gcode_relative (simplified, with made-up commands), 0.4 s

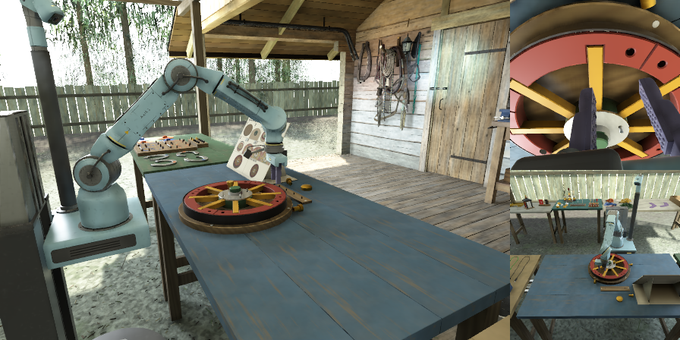R 608 -177 113, -1 0 -100, -19 -98 0, 39. Base. Camera 99 -1087 413, 42 87 -25, 90 -44 -3

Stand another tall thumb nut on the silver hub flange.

G91 G1 X55.1 Y-49.9 Z-21.8
